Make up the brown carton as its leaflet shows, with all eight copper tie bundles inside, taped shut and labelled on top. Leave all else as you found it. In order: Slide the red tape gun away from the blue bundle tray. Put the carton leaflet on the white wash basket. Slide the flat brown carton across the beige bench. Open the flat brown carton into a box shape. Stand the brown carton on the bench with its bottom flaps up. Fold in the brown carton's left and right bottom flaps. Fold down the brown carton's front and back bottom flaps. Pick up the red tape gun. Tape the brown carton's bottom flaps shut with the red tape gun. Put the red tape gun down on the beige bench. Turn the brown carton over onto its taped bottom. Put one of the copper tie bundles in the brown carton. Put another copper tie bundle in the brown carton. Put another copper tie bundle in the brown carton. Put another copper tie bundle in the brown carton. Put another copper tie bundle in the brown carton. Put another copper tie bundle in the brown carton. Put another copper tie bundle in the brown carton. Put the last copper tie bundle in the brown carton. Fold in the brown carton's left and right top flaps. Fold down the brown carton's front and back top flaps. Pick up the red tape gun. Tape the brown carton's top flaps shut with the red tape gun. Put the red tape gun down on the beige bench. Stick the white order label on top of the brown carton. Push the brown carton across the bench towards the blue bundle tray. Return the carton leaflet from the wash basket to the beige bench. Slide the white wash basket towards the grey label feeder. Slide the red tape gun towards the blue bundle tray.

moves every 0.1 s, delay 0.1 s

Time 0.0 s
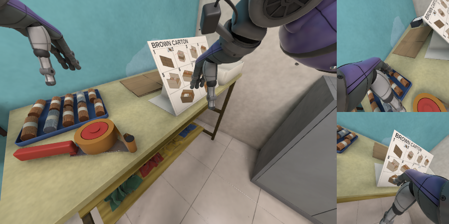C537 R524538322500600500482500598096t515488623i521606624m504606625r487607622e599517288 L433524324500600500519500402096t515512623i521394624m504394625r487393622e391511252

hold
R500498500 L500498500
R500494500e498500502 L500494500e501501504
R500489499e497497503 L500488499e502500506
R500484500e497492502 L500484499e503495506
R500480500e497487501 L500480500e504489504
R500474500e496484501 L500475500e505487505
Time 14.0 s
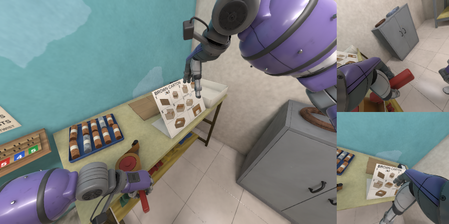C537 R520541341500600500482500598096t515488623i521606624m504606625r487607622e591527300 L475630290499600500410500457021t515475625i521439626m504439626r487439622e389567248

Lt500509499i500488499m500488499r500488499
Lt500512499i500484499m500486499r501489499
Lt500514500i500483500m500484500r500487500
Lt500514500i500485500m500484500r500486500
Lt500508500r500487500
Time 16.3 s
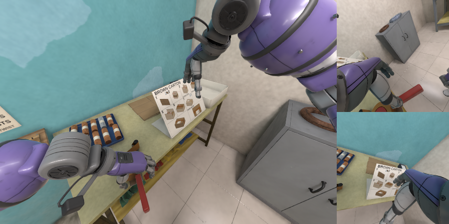C537 R520541341500600500482500598096t515488623i521606624m504606625r487607622e591527300 L475600290499600500410499457068t515495625i521412625m504412626r488411622e385554251

B501498502
B504494505
B507489510
B510484514
B512480517
B515475521
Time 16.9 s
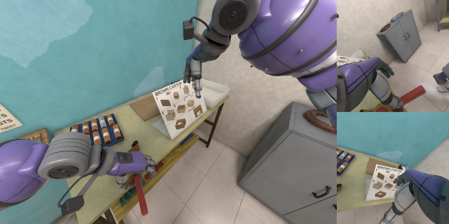C537 R520541341500600500482500598096t515488623i521606624m504606625r487607622e591527300 L475600290499600500410500457068t515495625i521412625m504412626r488411622e385554251

B517472524
B519469527
B522466529
B523464531
B524463532
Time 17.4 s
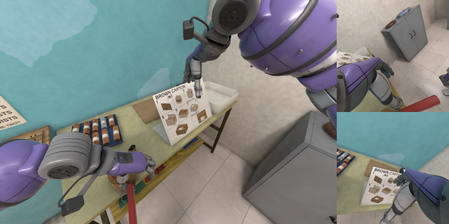C537 R520541341500600500482500598096t515488623i521606624m504606625r487607622e591527300 L475600290500600500410500457068t515495625i521412625m504412626r488411622e385554252

B525462534
B525461535
B526460535
B525461534
B524463533
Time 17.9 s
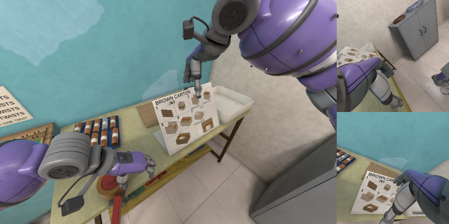C537 R520541341500600500482500598096t515488623i521606624m504606625r487607622e591527300 L475600290499600500410500457068t515495625i521412625m504412626r488411622e385554252

B523463533
B522465531
B520469527
B519471525
B516474522
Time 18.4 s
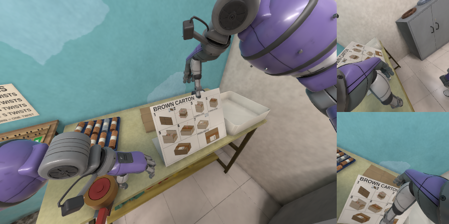C537 R520541341500600500482500598096t515488623i521606624m504606625r487607622e590527300 L475600290499600500410499457068t515495625i521412625m504412626r488411622e385554251

B514478519
B511482515
B508487511
B505492508
hold
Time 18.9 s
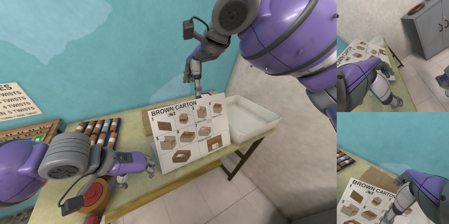C537 R520541341500600500482500598096t515488623i521606624m504606625r487607622e590527300 L475600290499600500410499457068t515495625i521412625m504412626r488411622e385554251

hold
hold
hold
hold
R498519516492498499500t500502501i500498501m500498500r500498500
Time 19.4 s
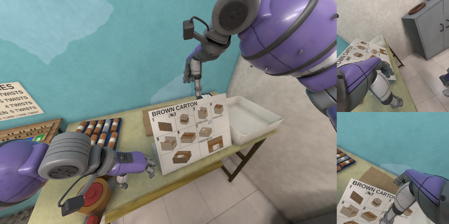C537 R520541341500600500482500598096t515488623i521606624m504606625r487607622e591527300 L475600290499600500410500457068t515495625i521412625m504412626r488411622e385554252

R495537531484496498500t500507501i500493501m500492500r500492500
R496545542477494498500t500511501i500489501m500488500r500488500
R501537545476493499500t500512500i500487500m500488500r500488500
R506526539479493500500t500512500i500489500m500488500r500488500
R508515532483494501500t500512500i500489500m500488500r500488500
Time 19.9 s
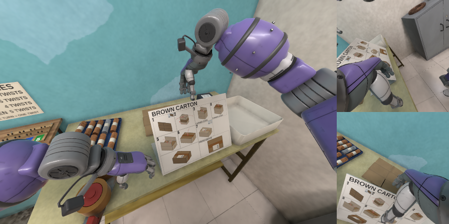C537 R519556354503596472475528593080t515499624i521593626m504595625r488595622e581532305 L475600290499600500410499457068t515495625i521412625m504412626r488411622e385554251

R508509528485495502500t500514500i500488500m500488500r500488500
R507508525486495502500t500513500i500489500m500488500r500488500
R505506516492497501500t500504500i500498500m500499500r500495500
Rt501515498i500492499m500496499r500496500
Rt500501500i500497500m500496500r500498500
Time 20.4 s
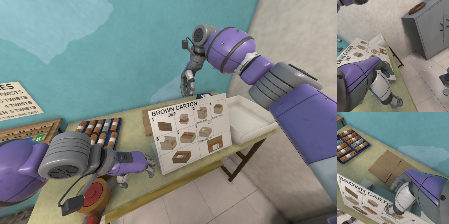C537 R523562367505585448465550579046t515517624i521578626m504578625r488577622e565530311 L475600290499600500410499457068t515495625i521412625m504412626r488411622e385554251

Rt500506499i500494499m500496499
R500501499500500500500t499496500i500501500m500499500
R502507497t500497500m500499500
R505513494t500497501
R506517492
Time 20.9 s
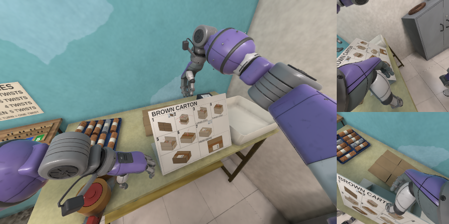C537 R523563366505586448466550579039t515521624i521574625m504575625r488575622e566530311 L475600290499600500410500457068t515495625i521412625m504412626r488411622e385554251

R506518492500501500500
R506517492
R506517492
R506517492
R505516493
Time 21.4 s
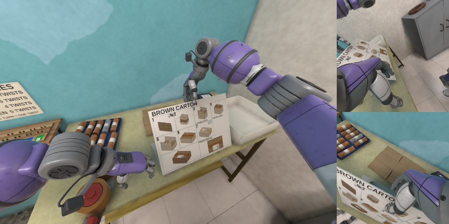C537 R526571362505586448466550580040t515520624i521574625m504574625r488575622e574536309 L475600290499600500410500457068t515495625i521412625m504412626r488411622e385554251

R504510496
hold
hold
R499500500
hold
hold
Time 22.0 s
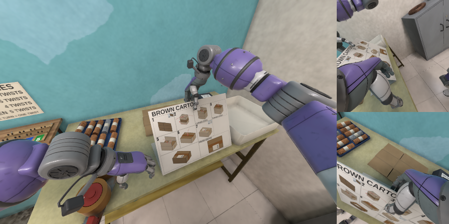C537 R528576360504585448466550580040t515520624i521574625m504574625r488575622e577539307 L475600290499600500410499457068t515495625i521412625m504412626r488411622e385554251

Rt500505500i500496500m500496500r500495500
hold
Rt500505500i500496500m500496500r500495500
Rt500504500i500496500m500496500r500495500
Rt500504500i500496500m500496500r500495500
Rt500504500i500496500m500496500r500495500
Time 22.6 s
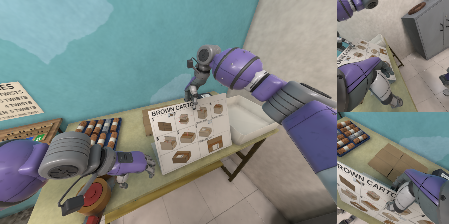C537 R528576360504585448466550580030t515525624i521570625m504570625r488570622e577539307 L475600290499600500410500457068t515495625i521412625m504412626r488411622e385554251

Rt500505500i500496500m500496500r500495500
Rt500504500i500496500m500496500r500495500
Rt500504500i500496500m500496500r500495500
Rt500505500i500496500m500496500r500494500
Rt500505500i500496500m500496500r500494500
